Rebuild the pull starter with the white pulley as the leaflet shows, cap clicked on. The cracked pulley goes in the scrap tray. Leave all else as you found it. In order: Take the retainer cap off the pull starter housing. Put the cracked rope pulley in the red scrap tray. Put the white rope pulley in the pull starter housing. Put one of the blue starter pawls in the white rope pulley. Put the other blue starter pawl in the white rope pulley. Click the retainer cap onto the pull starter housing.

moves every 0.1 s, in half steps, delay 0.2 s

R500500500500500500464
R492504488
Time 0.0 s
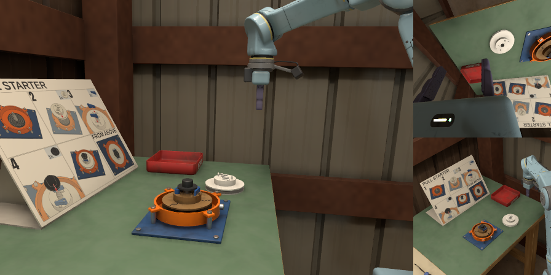C511 R536519457500600501484501401072e591458399

R481508473
R466516450
R452522431
R444524419
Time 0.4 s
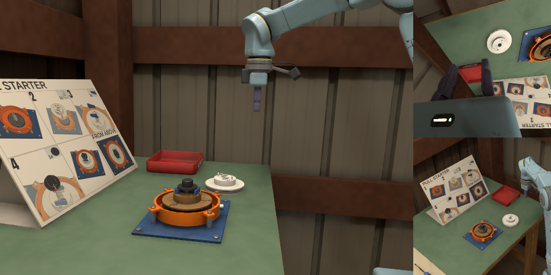C511 R533520453500600501484501401039e590458398

R441526416
R441528416
R441528416
R443526417
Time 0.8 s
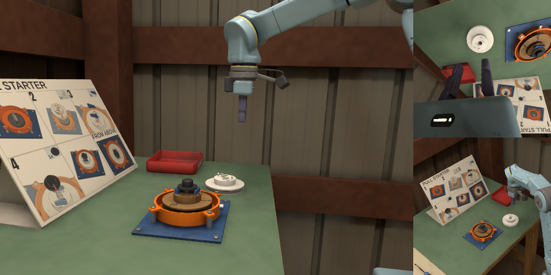C511 R519527434500600501484501401036e586458392

R442526414
R441528416
R441528416
R443528417
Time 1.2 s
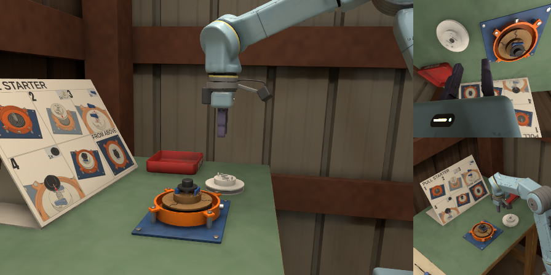C511 R508532418500600501484501401036e581459389

R444530419498500499500
R453540434
R468550455
R484544476
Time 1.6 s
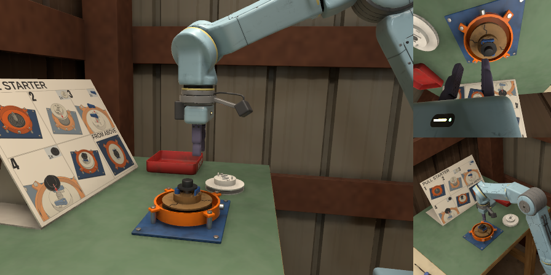C511 R495538400501600500484500401036e572462386

R493526491
R500510500
R502504501
hold
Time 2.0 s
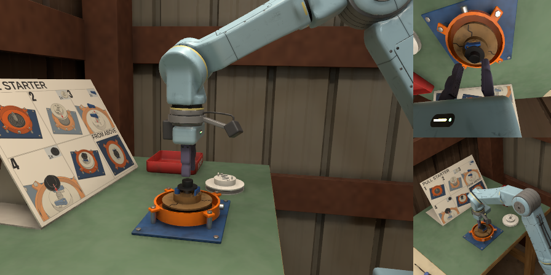C511 R492546396500600500484500401036e566465385

hold
R500502500
R499514504
R500526506502500501500
R500526506
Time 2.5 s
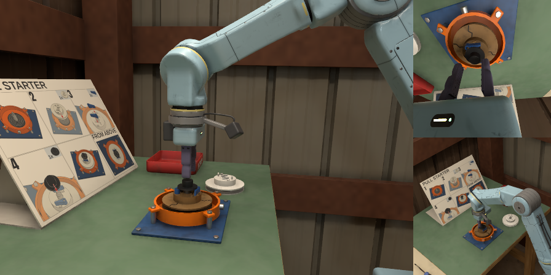C511 R492547396500600500484500401036e566465385

R500520504
hold
R501506503
R501502503500502500464
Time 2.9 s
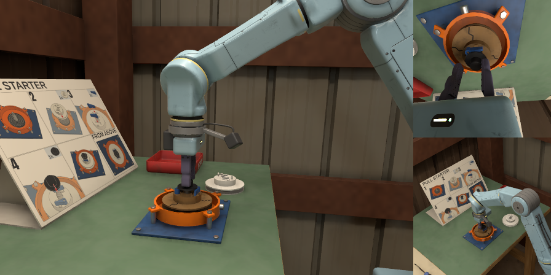C511 R492552397500600501485501401036e564466386

hold
hold
hold
hold
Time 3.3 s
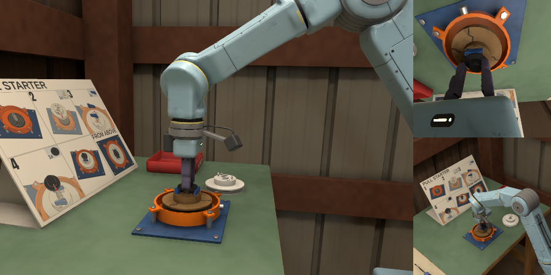C511 R492552397500600501484501401024e564466386

hold
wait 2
R499492502
R499484502
R499474502
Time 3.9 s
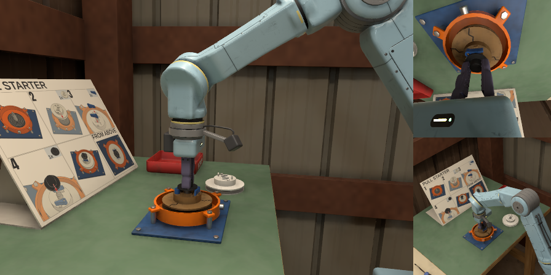C511 R492552397500600501484501401020e564466386

R504476500
R528482494
R556484490
R581490487
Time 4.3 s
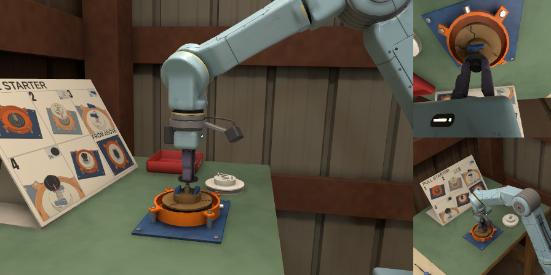C511 R495547397500600501484501401020e568464385

R592500485
R592516485
R581536487
R551562492
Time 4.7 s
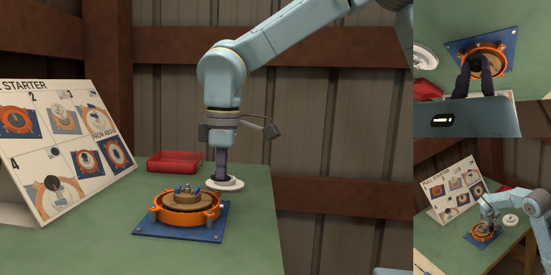C511 R513548394500600501484501401020e583457381

R521580496
R504574500
R502554501
R500534500
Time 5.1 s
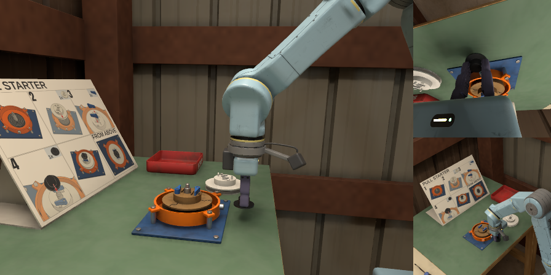C511 R520561392500600501484501401020e582457381

R498522499
R500510500
hold
hold
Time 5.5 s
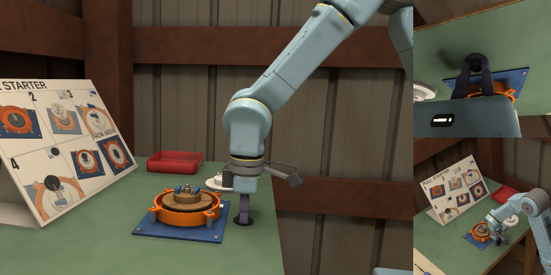C511 R520568392500600501484501401020e577459383

R500500500500500500515
hold
hold
hold
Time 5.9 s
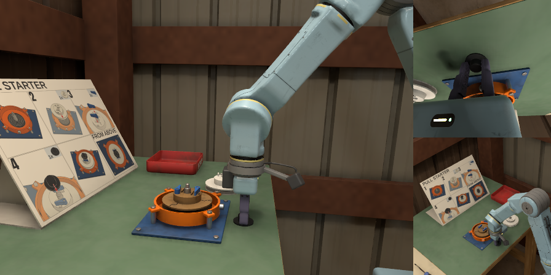C511 R520568393500600501484501401034e576460383

hold
hold
R499486497500500500534
R500468496
R497440497
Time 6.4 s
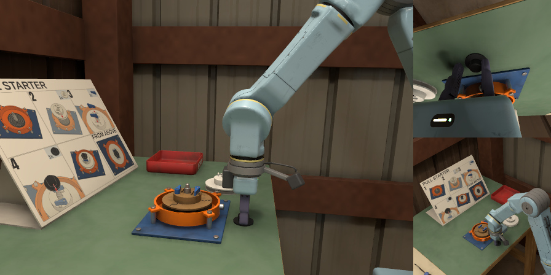C511 R520567392500600501484501401038e577459383

R490420498
R460428499
R425450500
R402478502
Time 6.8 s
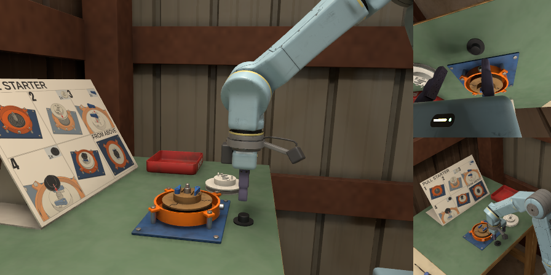C511 R516552392500600501483501401070e583457380

R399496500e424536523
R412518499
R433532501
R463532500
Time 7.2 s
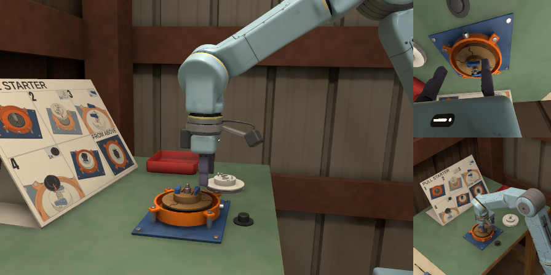C511 R496550392500600501484501401070e568464384

R487528501
R501524503
R502522505
hold
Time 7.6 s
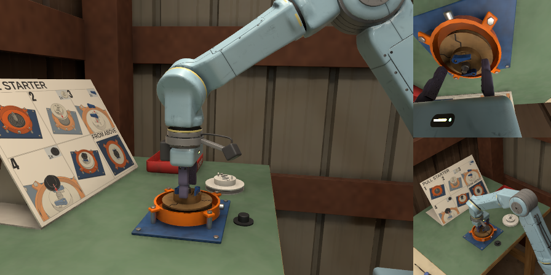C511 R491556392500600501484501401070e562467385

R499502502
hold
R500500500500500500460
R500500500500500500460
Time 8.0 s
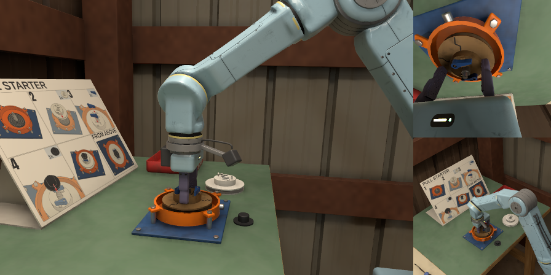C511 R491558393500600501484501401070e562468386

R500500500500500500460
R500500500500500500460
R500500500500500500490
R500500500500500500490
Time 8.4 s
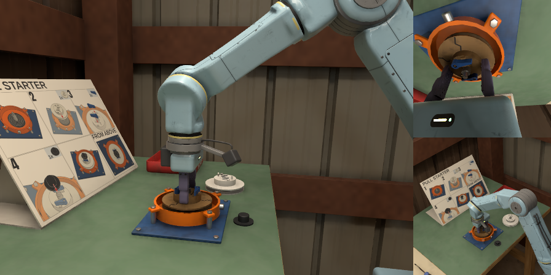C511 R491558393500600501484501401055e562468386

R500500500500500500490
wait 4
R500478500
R500456500
R501442498
R500444500
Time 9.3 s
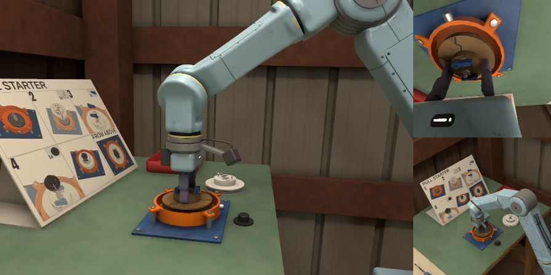C511 R491555393500600501484501401054e564466385

R500456500
R500472500
R498488499
hold
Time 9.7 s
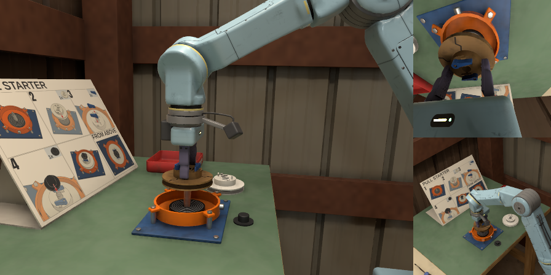C511 R492544393500600501483501401054e567464384

R500500500
hold
hold
B500493500
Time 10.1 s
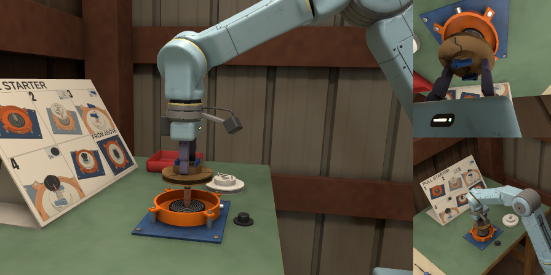C511 R492543393500600501484501401054e567464384

B500482500
B500469500
B500458500
B500449500
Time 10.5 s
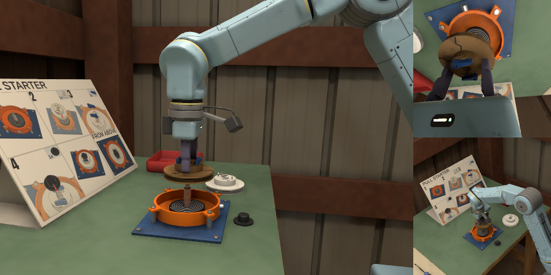C511 R493543399500600501484501401054e568464391

B500443500
B500439501
B500439501
B500442500
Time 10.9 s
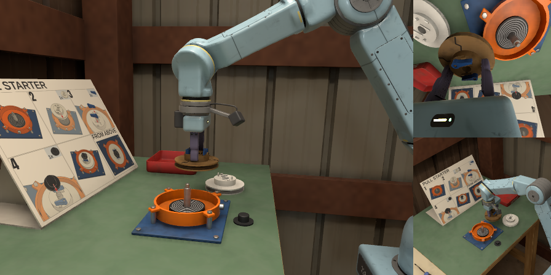C511 R496543420500600501484501401054e571464408

B500448500
B500455500
B499465500
B499477500
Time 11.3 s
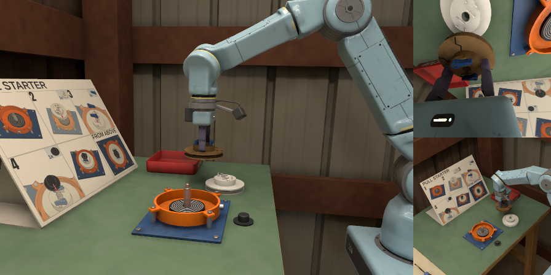C511 R500543444500600501484501401054e575464433

B501490500
hold
hold
hold
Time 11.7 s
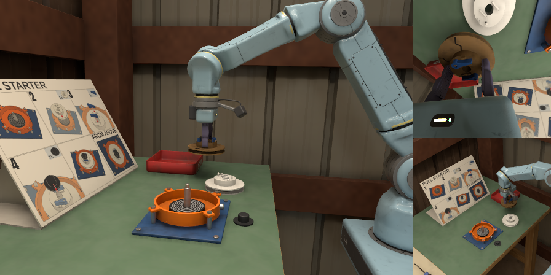C511 R501544452500600501484501401054e576464444

hold
hold
R488500519
R472500538
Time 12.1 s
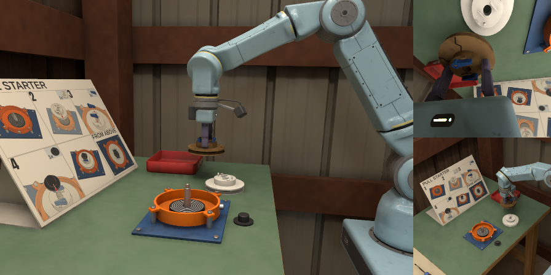C511 R501543452500600501484501401054e576464444

R458502556500498500500
R451504569
R447504580
R445504577
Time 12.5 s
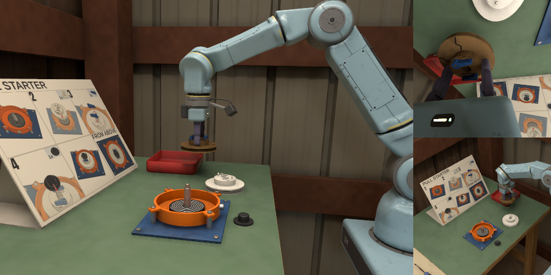C511 R493544463500600501485501401054e569470449

R445506577499498502500
R450512572
R462526558
R476538533502498501500
